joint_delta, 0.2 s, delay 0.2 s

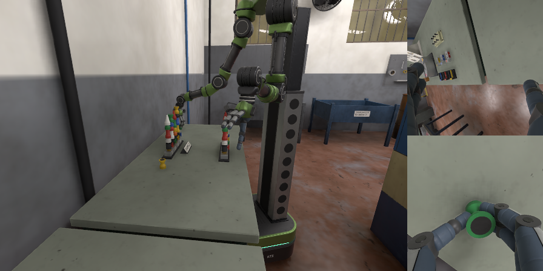R joints 33 19 54 -12 -43 -158, 500 -510 31, -10 10 -99, -66 74 14, 11, tips 0 -13 144, 12 15 147, -12 16 146. L joints 43 -6 117 0 -105 0, 405 523 242, 52 49 -70, -51 -47 -72, 126, tips 0 75 145, 12 -74 147, -12 -74 147. Torso joints 800. Base. Camera 661 1187 462, -20 -93 -29, -98 21 0

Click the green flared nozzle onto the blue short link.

R494473582510445486490t500523488i500479490m500481492 L501500500500500499500 B500500500
